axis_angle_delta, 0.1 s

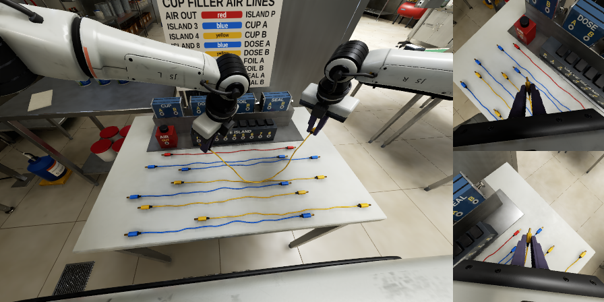R 523 -356 1002, 21 -27 -94, -78 -63 0, 13. L 482 27 999, 22 26 -94, 77 -63 0, 13. Base. Head -5 50. Camera 146 -7 1368, 64 -6 -77, -9 -100 0

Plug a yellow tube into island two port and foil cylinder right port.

right position: 1.7 4.0 1.4; rotation: 0.00 0.00 1.00 9.0; gripper: 0.0
left position: 0.5 -0.4 0.7; rotation: 0.00 0.00 -1.00 8.5; gripper: 0.0
